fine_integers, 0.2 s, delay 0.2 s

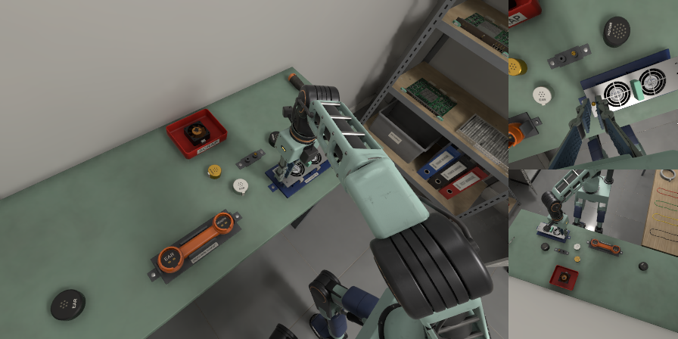R 514 -91 56, 0 0 -100, -21 -98 0, 13. Base. Camera 366 335 722, 27 -47 -84, -71 -68 15
51390,-9082,5581,31238,-3300,25,1295,0,0,0

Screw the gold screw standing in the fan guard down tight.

51417,-8772,5479,29537,10637,23,11,9,0,0
